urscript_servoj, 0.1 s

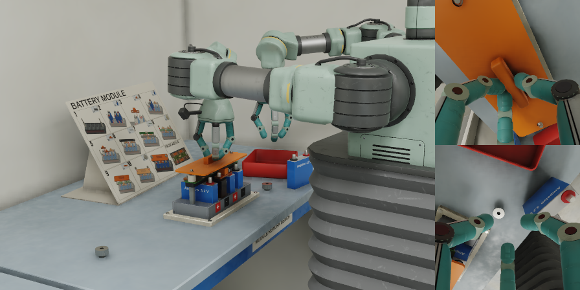R joints 99 45 -100 92 -117 104 5, 536 -278 1009, 0 0 -100, -99 -15 0, 37, tips 0 -27 146, 23 13 146, -23 14 147. L joints 93 3 -92 72 -125 107 44, 557 -41 997, 7 1 -100, 99 15 7, 9, tips 0 17 146, 7 -8 143, -7 -8 143. Torso joints 397. Base. Camera -409 1163 1392, 60 -76 -23, -79 -62 -2
servoj([1.7366, 0.7893, -1.7451, 1.6056, -2.0337, 1.8224, 0.0828]) # right
rq_move(188) # right
set_thumb([0.000, -0.027, 0.146]) # right
set_index([0.023, 0.013, 0.146]) # right
set_middle([-0.023, 0.014, 0.147]) # right
servoj([1.6180, 0.0565, -1.6017, 1.2626, -2.1873, 1.8655, 0.7626]) # left
rq_move(239) # left
set_thumb([0.000, 0.017, 0.146]) # left
set_index([0.007, -0.008, 0.143]) # left
set_middle([-0.007, -0.008, 0.143]) # left
set_torso([0.397])
set_base([0.000, 0.000, 0.0000])

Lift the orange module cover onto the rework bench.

servoj([1.7368, 0.7897, -1.7450, 1.6068, -2.0340, 1.8225, 0.0837]) # right
rq_move(187) # right
set_index([0.022, 0.013, 0.146]) # right
set_middle([-0.023, 0.013, 0.146]) # right
servoj([1.6694, 0.0727, -1.5953, 1.2612, -2.1584, 1.8986, 0.7268]) # left
rq_move(255) # left
set_thumb([0.000, 0.001, 0.138]) # left
set_index([-0.003, 0.001, 0.136]) # left
set_middle([0.002, 0.001, 0.136]) # left
set_base([0.000, 0.000, 0.0001])
